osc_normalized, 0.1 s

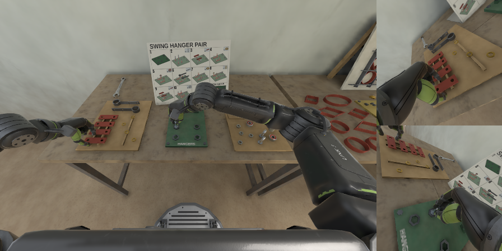R 471 53 44, 0 8 -100, 71 70 6, 0, tips 16 42 124, 25 57 126, 6 49 124, -10 42 58, -22 41 52. L 389 401 37, 3 1 -100, -100 0 -3, 21, tips 15 -21 124, 15 -72 126, 6 -43 75, -10 -40 66, -22 -39 60. Base. Head 0 50. Camera 98 2 462, 64 0 -77, 0 -100 0

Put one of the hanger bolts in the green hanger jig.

[0.000, 0.000, -0.006, 0.000, 0.000, 0.000, 1.00, 0.000, 0.000, 0.000, 0.000, 0.000, 0.000, 0.000, 0.000, 0.000, 0.001, 0.001, 0.007, 0.000, 0.000, 0.000, 0.000, 0.000, 0.000, 0.000, 0.000, 0.000, 0.56, 0.000, 0.000, 0.000, 0.000, 0.000, 0.000, 0.000, 0.000, 0.000, 0.000, 0.000, 0.000, 0.000, 0.000, 0.000, 0.000, 0.000, 0.000, 0.000, 0.000]
